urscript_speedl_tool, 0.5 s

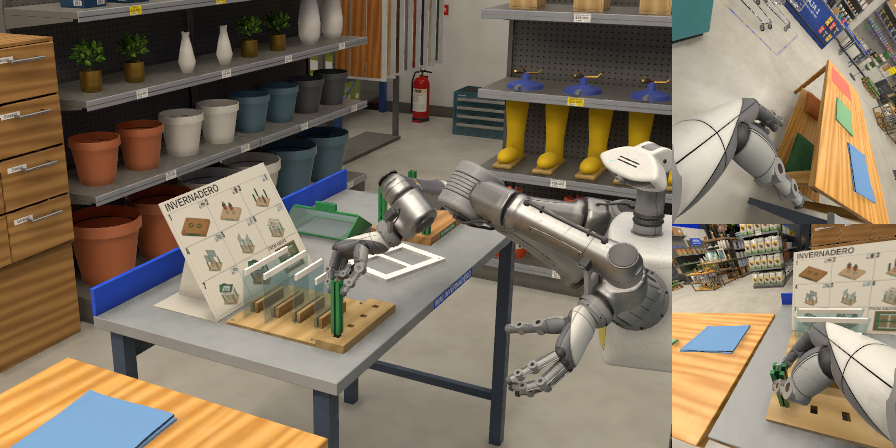R -2 735 1739, -34 77 -54, -84 2 55, 4, tips 16 35 133, 18 63 135, 7 47 75, -11 43 66. L 303 709 1382, -90 36 25, 8 -43 90, 104, tips 9 10 133, 25 -112 135, 6 -113 135, -11 -113 131. Base. Camera 865, 0 32 95, 100 1 0

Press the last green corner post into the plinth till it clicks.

speedl(in_tool([-0.031, -0.014, -0.139, -0.15, 0.01, 0.16]), a=5) # right
rq_move(255) # right
set_thumb([0.002, 0.000, 0.000]) # right
set_index([0.000, 0.000, 0.000]) # right
set_middle([0.000, 0.000, -0.009]) # right
set_ring([0.000, 0.003, -0.010]) # right
speedl(in_tool([0.000, 0.000, 0.000, 0.00, 0.00, 0.00]), a=5) # left
rq_move(0) # left
set_thumb([0.000, 0.000, 0.000]) # left
set_index([0.000, 0.000, 0.000]) # left
set_middle([0.000, 0.000, 0.000]) # left
set_ring([0.000, 0.000, 0.000]) # left
set_base([0.000, 0.000, 0.000])
